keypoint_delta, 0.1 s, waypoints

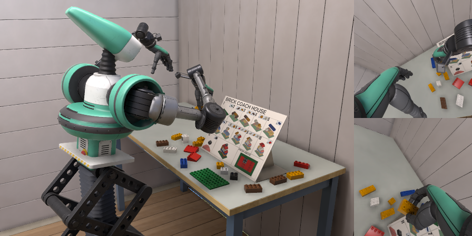R 119 447 1638, 1 100 1, 48 -1 88, 25, tips 15 26 124, 24 66 125, 6 66 125, -10 43 55, -22 42 51. L -77 266 1666, -1 100 -1, -75 -1 -66, 96, tips 15 12 123, 21 -106 124, 4 -106 125, -13 -107 122, -28 -104 102. Base. Camera 1426, 0 30 96, 100 1 0

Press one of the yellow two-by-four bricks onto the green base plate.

R501499501505500512490501486t503531488i497483494m499485494r500499501l500500500 L499500500502501502504499500 B506531443
